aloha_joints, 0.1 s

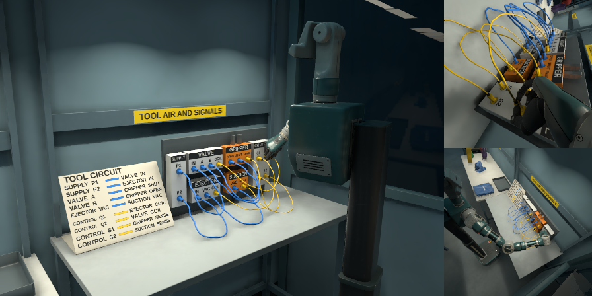R joints 30 61 -2 54 88 -76 -120, 553 -593 215, 52 -29 -80, 29 94 -16, 3, tips 18 33 106, 21 57 108, 7 46 63, -10 43 56, -22 42 50. Torso joints 852. Base. Camera -340 1050 661, 58 -79 -21, -81 -59 1
[0.528, 1.057, -0.042, 0.951, 1.538, -1.320, -2.089, 0.03, 0.018, 0.033, 0.106, 0.021, 0.057, 0.108, 0.007, 0.046, 0.063, -0.010, 0.043, 0.056, -0.022, 0.042, 0.050, 0.852, 0.000, 0.000, 0.000]

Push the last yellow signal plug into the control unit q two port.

[0.531, 1.056, -0.044, 0.949, 1.538, -1.320, -2.090, 0.00, 0.019, 0.042, 0.103, 0.021, 0.045, 0.101, 0.007, 0.046, 0.063, -0.011, 0.043, 0.055, -0.022, 0.042, 0.050, 0.852, 0.000, 0.000, 0.000]
